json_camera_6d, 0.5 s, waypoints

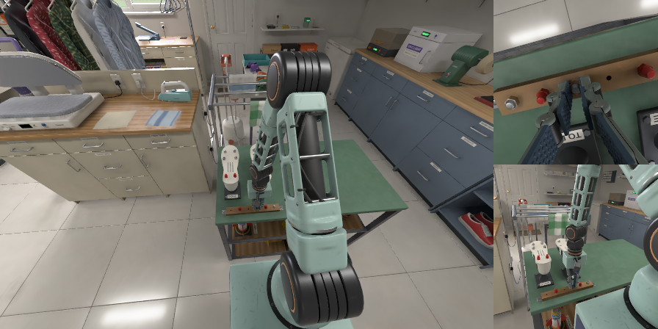R 53 205 813, 0 67 74, -100 7 -6, 13. Base. Camera 782, 0 -67 -74
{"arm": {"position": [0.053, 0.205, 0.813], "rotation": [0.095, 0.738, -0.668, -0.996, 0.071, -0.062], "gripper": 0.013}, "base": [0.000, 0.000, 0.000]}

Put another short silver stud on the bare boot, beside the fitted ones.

{"arm": {"position": [0.052, 0.153, 0.756], "rotation": [0.538, 0.622, -0.569, -0.843, 0.398, -0.361], "gripper": 0.000}, "base": [0.000, 0.000, 0.000]}
